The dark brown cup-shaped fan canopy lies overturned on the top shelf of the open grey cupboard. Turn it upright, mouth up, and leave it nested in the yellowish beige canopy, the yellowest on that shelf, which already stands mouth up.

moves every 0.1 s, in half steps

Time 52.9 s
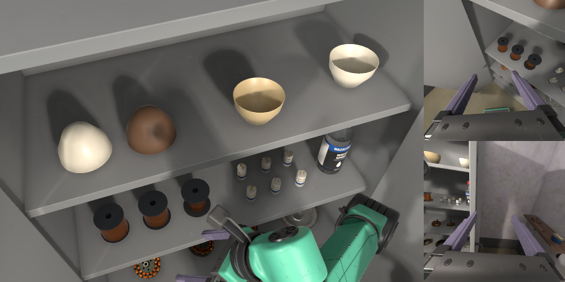C550 R684679293472507596596496528080e665736221 L485658314440574531547501588080e567659330

R497498499 L497500499500500500488
L493494508500502500500
L488484520499504498500
L480470543499506498500
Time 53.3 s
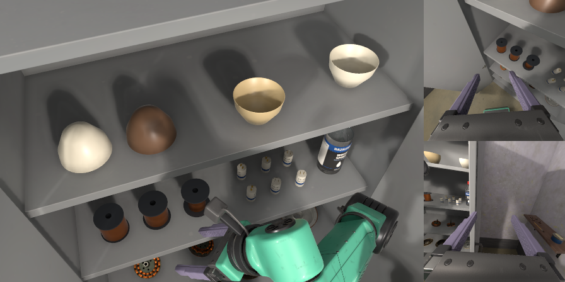C550 R684679293472507596596496528080e665736221 L484655317441575531548501588068e566658330

L470458566497508499500
L468450584497508499500e484478491
L472448591500504500500e486480492
L478448594505496504500e484490500
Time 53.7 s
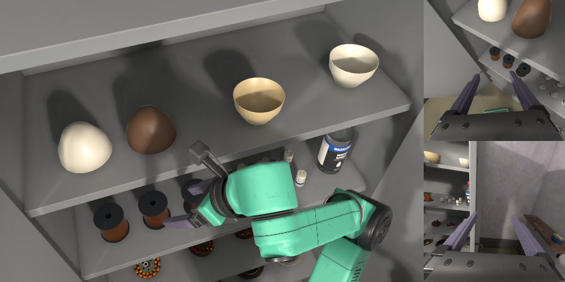C550 R684679293472507596596496528080e665736221 L479645335443576532551502586068e561654330

L482452596507492505500e488494500
L484454600508494507500e485494501
L484454600509498509500
L481458602510504510500
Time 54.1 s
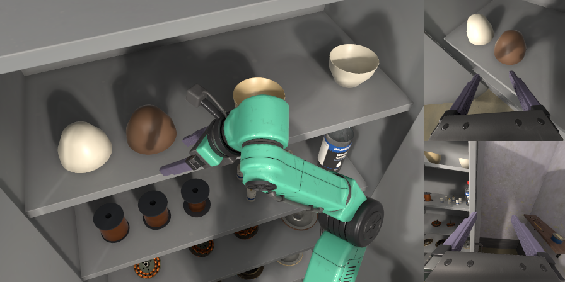C550 R684679293472507596596496528080e665736221 L476635357438572533548501588068e557653331

L478460601508510511500
L480468584508514510500
L485476561506512506500
L490484533505508504500
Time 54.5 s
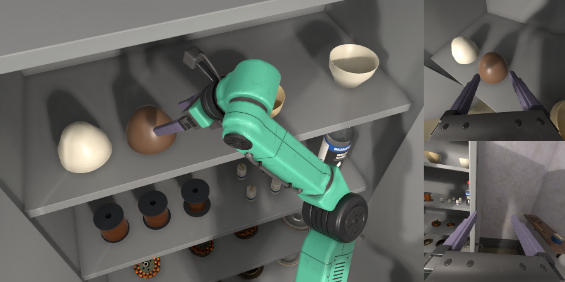C550 R684679293472507596596496528080e665736221 L473630373438567540554500584068e549650331

L495492512
hold
hold
hold
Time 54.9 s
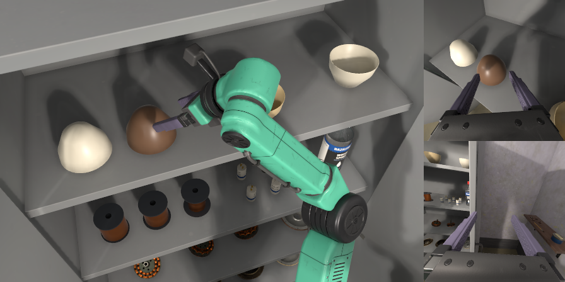C550 R684679293472507596596496528080e665736221 L473629374438566541555500584068e549650331

hold
hold
L494498494
L494498494
hold
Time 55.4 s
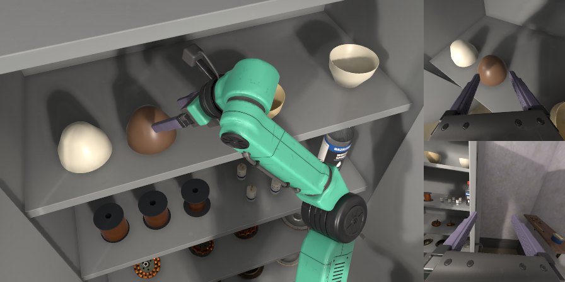C550 R684679293472507596596496528080e665736221 L472629374437566541555500583068e549650331

hold
L496498500500498500497
L481496506
L459492513500496500500
L433496523501494497500
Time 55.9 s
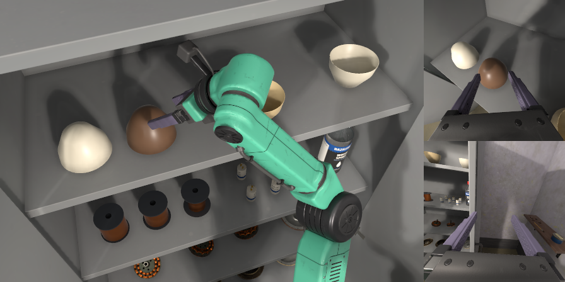C550 R684679293472507596596496528080e665736221 L469628375437566540553500585065e544649331

L415504533501492497500
L417520536500494500500
L431534533501496502500
L458538523
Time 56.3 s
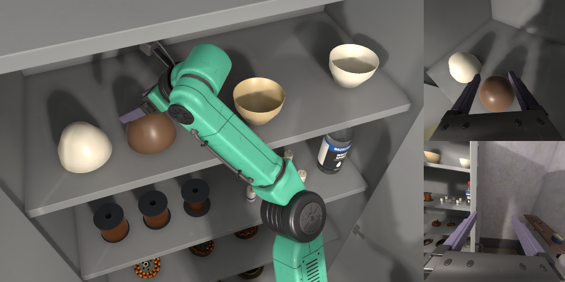C550 R683679293472507596596496528080e665736221 L453632383436568536549500587065e530648330

L481538511
L500528500
L511516492
L521508484500498500500
